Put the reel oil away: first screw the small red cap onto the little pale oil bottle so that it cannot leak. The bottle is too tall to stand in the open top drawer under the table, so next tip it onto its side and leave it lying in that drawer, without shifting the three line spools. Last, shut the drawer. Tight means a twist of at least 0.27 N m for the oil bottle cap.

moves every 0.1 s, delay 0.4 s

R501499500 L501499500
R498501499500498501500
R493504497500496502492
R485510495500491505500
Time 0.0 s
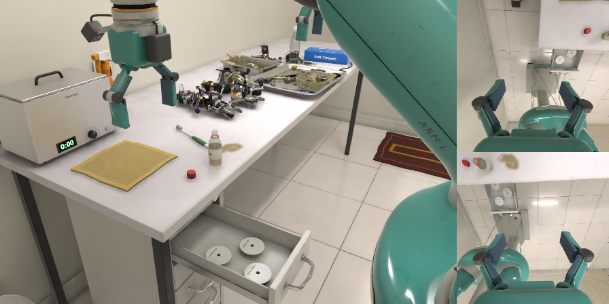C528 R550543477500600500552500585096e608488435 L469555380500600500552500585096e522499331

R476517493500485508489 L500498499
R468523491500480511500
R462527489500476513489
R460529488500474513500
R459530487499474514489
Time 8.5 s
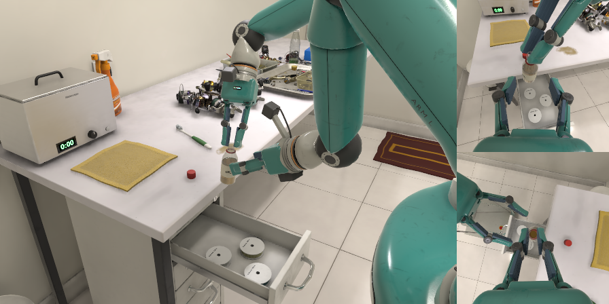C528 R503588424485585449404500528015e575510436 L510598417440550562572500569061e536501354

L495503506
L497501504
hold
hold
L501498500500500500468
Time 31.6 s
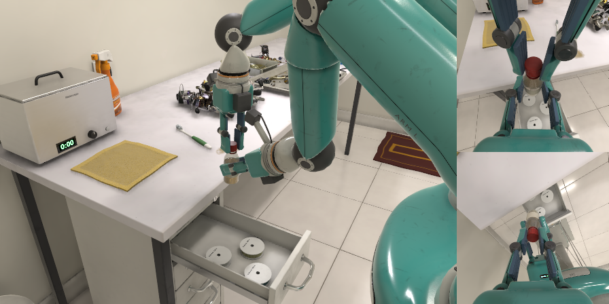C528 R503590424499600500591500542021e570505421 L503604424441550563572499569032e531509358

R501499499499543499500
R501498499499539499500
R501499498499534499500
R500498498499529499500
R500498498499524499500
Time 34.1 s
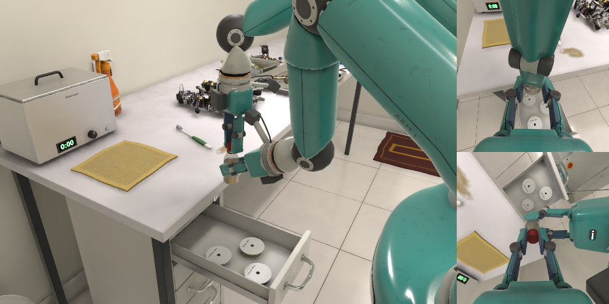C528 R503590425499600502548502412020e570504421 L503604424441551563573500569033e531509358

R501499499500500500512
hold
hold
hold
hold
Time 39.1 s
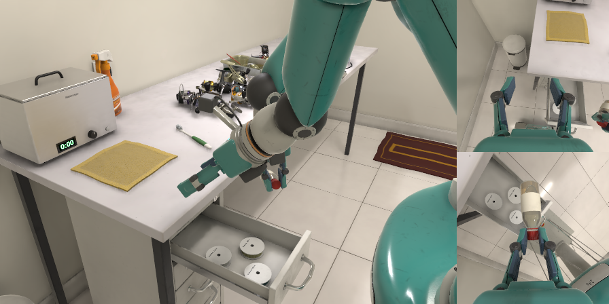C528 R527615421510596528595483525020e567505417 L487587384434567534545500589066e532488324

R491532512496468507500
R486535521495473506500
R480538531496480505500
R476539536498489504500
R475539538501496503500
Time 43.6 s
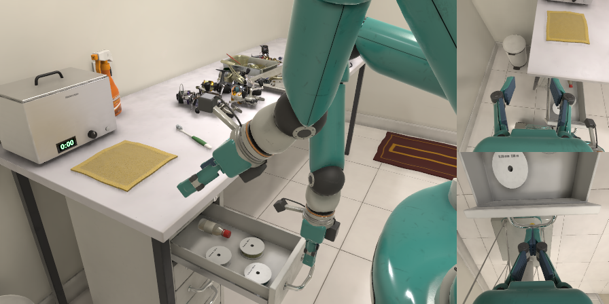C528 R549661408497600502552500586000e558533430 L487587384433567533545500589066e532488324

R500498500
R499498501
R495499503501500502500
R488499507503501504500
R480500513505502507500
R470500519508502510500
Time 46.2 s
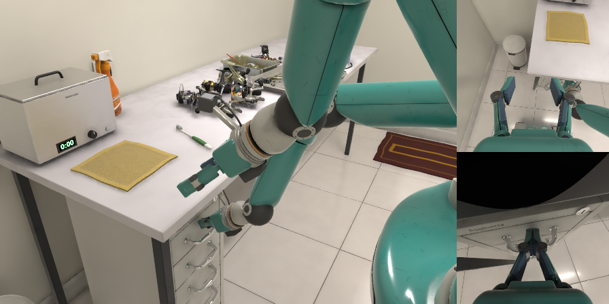C528 R483666449440560553566500575000e553568426 L487587384433567533545500589066e532488324

R526491481
R538487474499500498540
R542479475496500495540
R540471480493500493540
R535469485492501491540
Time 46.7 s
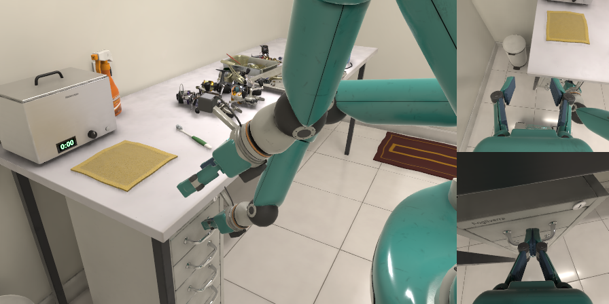C528 R487665446440560552566500575000e552566426 L487587384433567533545500589066e532488324

R529472488492501491540
R521480492494500493540
R513488496497500496528
R506494498499500498500
hold
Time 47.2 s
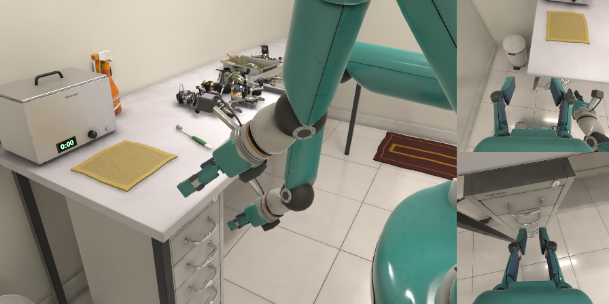C528 R508652435448572546566500575031e554545428 L487587384433567533545500589066e532488324

hold
hold
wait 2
R499499500
hold
hold
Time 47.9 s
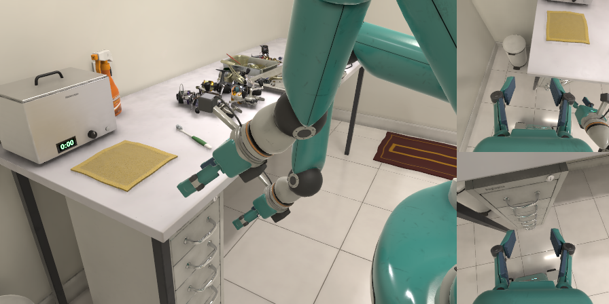C528 R513648433452577543566500575066e556536428 L487587384433567533545500589066e532488324

hold
hold
hold
hold
hold
hold
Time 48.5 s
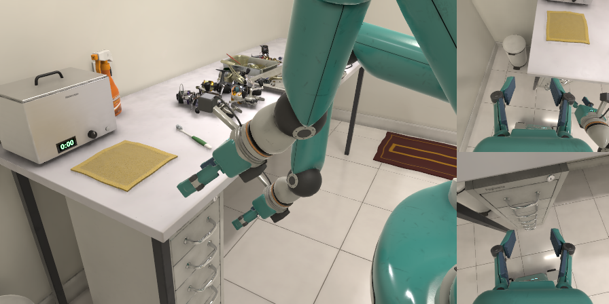C528 R513648433452577543566500575066e556536428 L487587384433567533545500589066e532488324

hold
hold
hold
hold
hold
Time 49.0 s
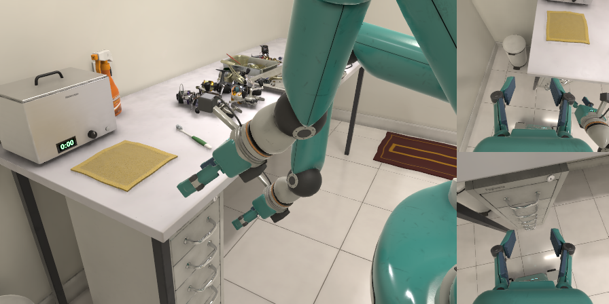C528 R513648433452577543566500575066e556536428 L487587384433567533545500589066e532488324

done
